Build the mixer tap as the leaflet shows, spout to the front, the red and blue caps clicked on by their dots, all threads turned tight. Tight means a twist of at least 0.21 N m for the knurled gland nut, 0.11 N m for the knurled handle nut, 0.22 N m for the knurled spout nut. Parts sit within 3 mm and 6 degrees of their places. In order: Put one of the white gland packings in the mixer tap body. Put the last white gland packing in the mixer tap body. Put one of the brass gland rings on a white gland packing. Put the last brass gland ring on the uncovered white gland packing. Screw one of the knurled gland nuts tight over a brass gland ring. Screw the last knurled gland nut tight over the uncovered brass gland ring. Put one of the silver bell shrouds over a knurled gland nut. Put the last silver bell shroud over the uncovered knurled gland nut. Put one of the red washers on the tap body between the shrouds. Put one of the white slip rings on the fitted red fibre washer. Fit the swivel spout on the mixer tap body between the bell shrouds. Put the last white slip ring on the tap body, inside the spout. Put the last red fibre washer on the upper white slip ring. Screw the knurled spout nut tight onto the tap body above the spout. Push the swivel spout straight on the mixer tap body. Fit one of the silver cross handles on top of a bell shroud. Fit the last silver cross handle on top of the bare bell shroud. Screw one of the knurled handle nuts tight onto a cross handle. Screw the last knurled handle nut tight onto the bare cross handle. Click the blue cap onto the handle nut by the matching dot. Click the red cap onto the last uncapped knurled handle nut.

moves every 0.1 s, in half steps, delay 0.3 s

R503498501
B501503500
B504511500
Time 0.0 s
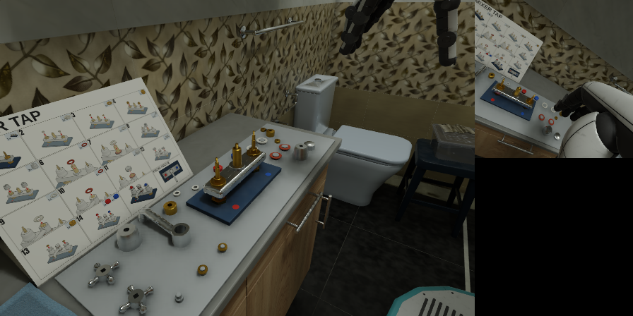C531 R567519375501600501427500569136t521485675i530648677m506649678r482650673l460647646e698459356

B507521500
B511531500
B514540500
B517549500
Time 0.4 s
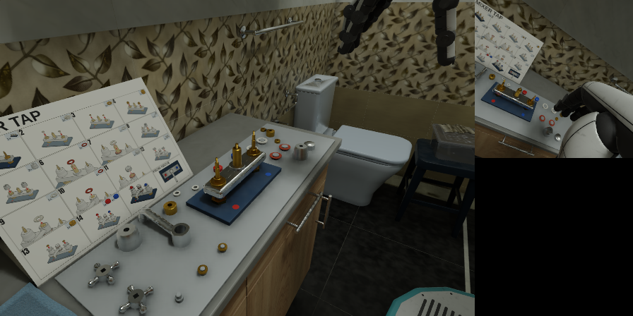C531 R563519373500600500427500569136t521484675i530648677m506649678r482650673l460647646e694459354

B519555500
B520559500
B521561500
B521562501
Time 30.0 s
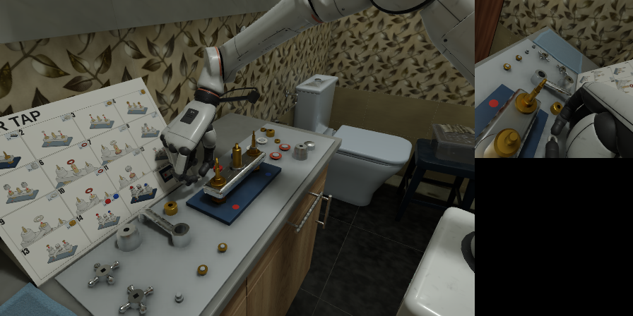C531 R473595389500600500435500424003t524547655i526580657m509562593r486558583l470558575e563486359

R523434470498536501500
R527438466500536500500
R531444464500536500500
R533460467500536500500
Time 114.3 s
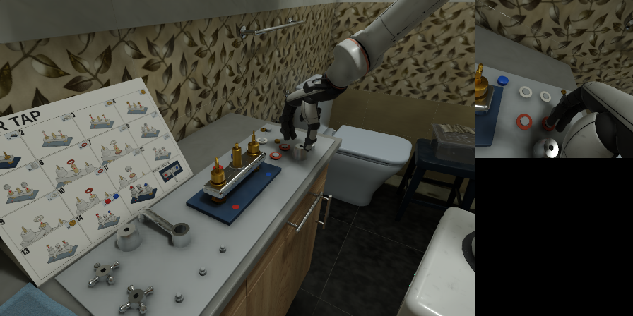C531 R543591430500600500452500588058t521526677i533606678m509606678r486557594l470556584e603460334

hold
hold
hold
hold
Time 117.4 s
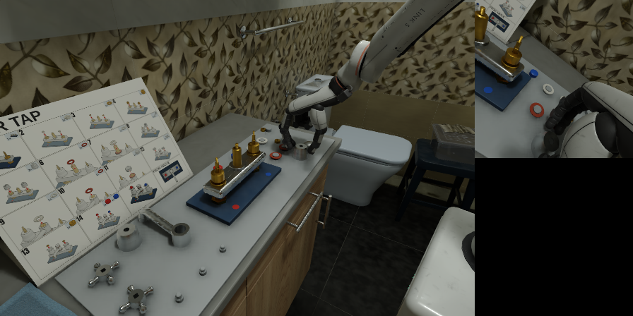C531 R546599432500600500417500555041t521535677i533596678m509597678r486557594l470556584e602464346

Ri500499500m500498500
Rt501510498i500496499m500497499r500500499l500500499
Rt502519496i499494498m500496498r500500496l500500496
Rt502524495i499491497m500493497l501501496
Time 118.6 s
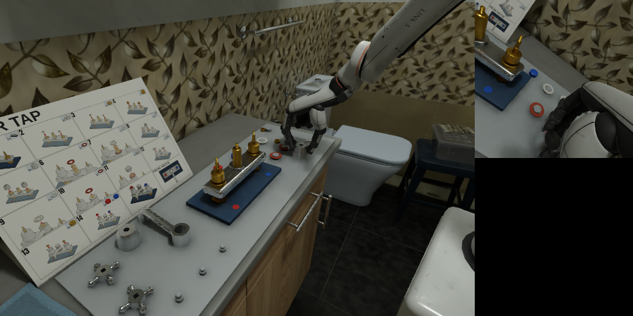C531 R546597432500600500417500555032t521538677i534592679m508592678r486558585l470558576e603463344

R455432474
R450438472r500502499l500501499
R448446468
R444450466
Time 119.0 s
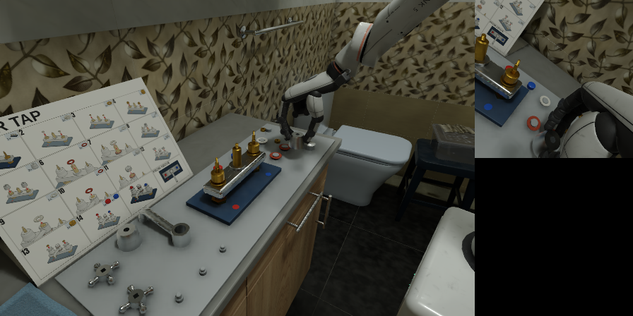C531 R541586429500600501416499555032t521538677i534592679m508592678r486558581l469559573e604461337

R441450463498492501500r499502499
R440454461498484501500
R438460462498480501500
R441466463499480503500
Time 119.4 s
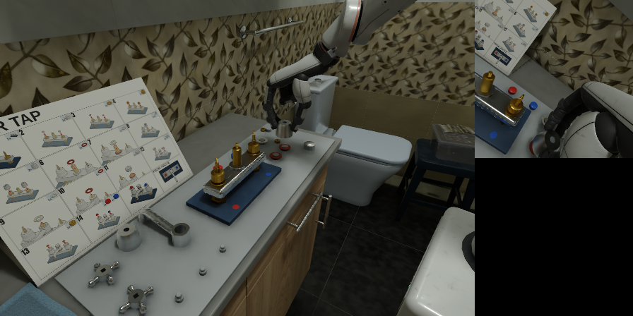C531 R527572421500600501416500554032t521538677i534592679m508592678r486560580l469560572e605459329

R449474466499480503500
R460482471499480503500
R473494482498484501500
R487500493498490501500
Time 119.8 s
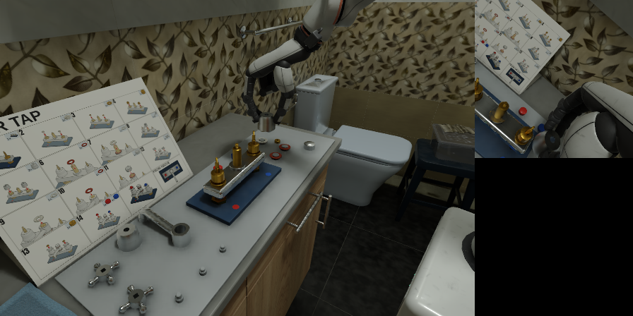C531 R514564413500600501409500542032t521538677i534592679m508592678r485561579l469560572e604459328

R496502497499494503500
hold
hold
hold
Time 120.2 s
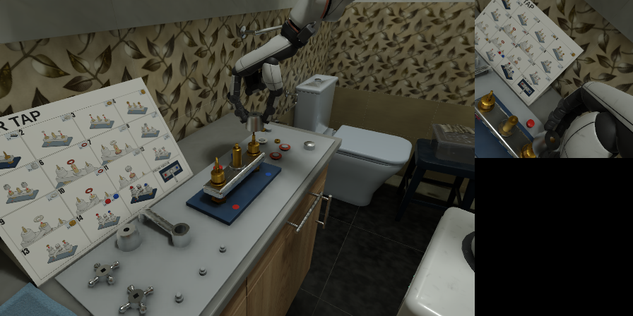C531 R509563410500600500405500532032t521538677i534592679m508592678r485561579l469560572e602460330

R502502499
R503506501498500501500
R503514501
R503520501
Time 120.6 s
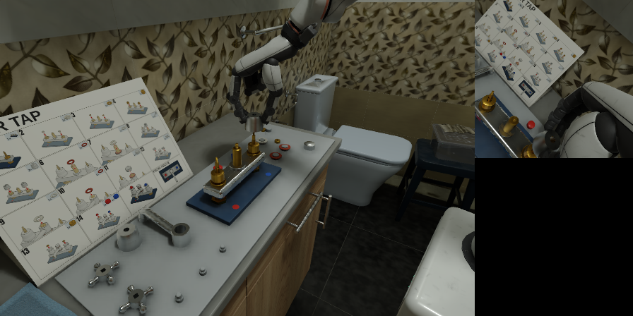C531 R509564410499600500405499531032t521538677i534592679m508592678r485561579l469560572e602460330

R502522499
R502520499
R502520499501500502500
R502520499
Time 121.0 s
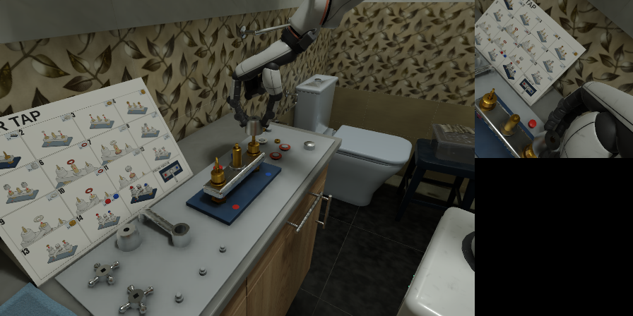C531 R509568410499600499405500531032t521538677i534592679m508592678r485561579l469560572e601460332

R502522499
R502522499
R502520499
R502518499
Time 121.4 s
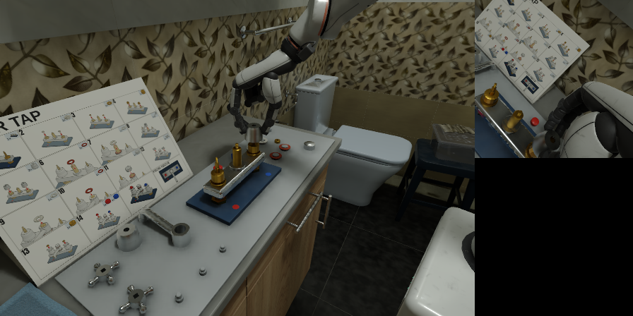C531 R509572410499600500405499531032t521538677i534592679m508592678r485561579l469560572e600461333

R500512500
R500504500
R502500499
R503500496
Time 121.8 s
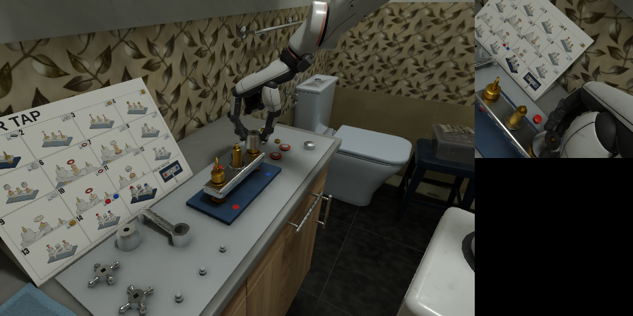C531 R509577410499600500405499531032t521538677i534592679m508592678r485561579l469560572e598461335

R503500496
R504500498
R504500500
R504500503
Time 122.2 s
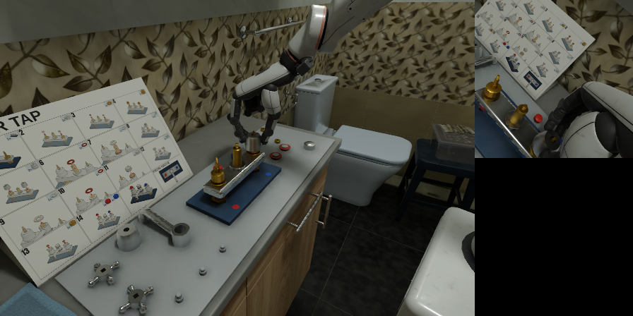C531 R508578410499600500405499531032t521538677i534592679m508592678r485561579l469560572e598461335

R501506502
R500512500
R501514497
R502512499
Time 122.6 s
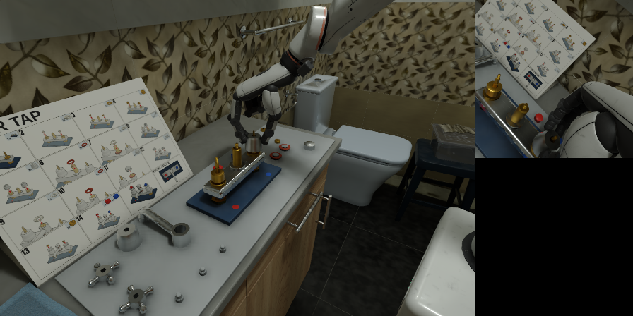C531 R509578410499600500405499531032t521538677i534592679m508592678r485561579l469560572e598461335

R502510499
R500508500
hold
R502500499
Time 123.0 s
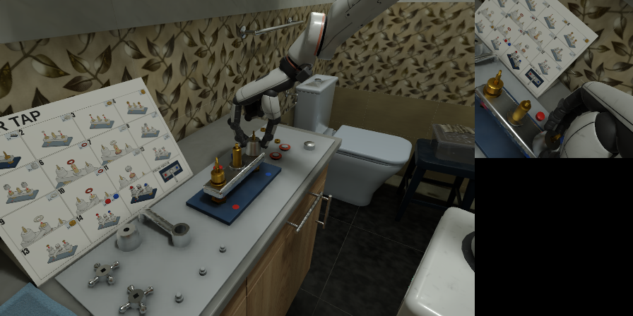C531 R509582410499600500405499531032t521538677i534592679m508592678r485561579l469560572e597462337

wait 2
Rt501510498i499494498m500496499
Rt500499500i500499500m500499500
R502498499i500501500m500501500
Rt500499500i500502500m500502500
Rt500499500i500502500m500502500
R502498499t500498500i500503500m500503500
R501488497500504500500t500492500i500509500m500508500r500497504l501497503
R495478491500506500500t500489499i500512499m500512499r500498504l500498504
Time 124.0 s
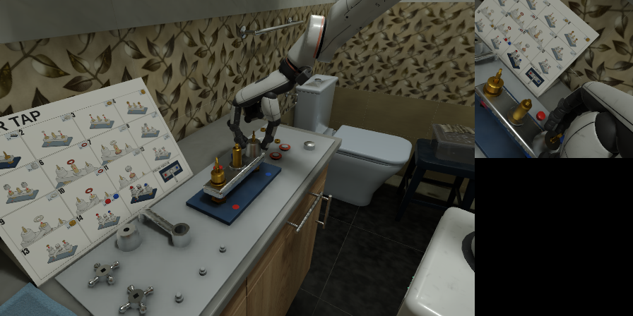C531 R508582410499600500405499531037t521536677i534594679m508594678r485561579l469560572e597462337

R485474476500506500500t500493499r500497509l501497508
R474474457500506500500t500498500r500500506l501499505
R462478439500506500500i500501500m500501500r500499504
R454484425500504500500r500500503l501500502
